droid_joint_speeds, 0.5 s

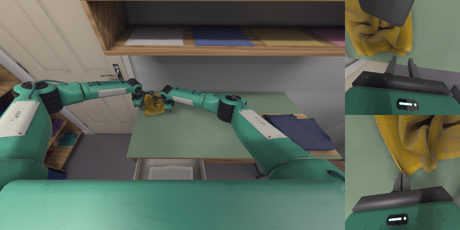R joints 69 2 -94 54 68 -69 -35, 705 34 847, 16 0 -99, 99 3 16, 2. L joints 82 33 -108 77 83 -62 -48, 694 218 896, 12 -2 -99, -99 11 -12, 33. Torso joints 742. Base. Head 0 52. Camera 132 1 1526, 61 0 -79, 0 -100 0

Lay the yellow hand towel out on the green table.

[0.02, 0.17, -0.03, 0.19, 0.01, 0.00, 0.08, 1.00, 0.00, 0.00, 0.00, 0.00, 0.00, 0.00, 0.00, 0.70, 0.001, 0.000, 0.000, 0.000, 0.00, 0.00]
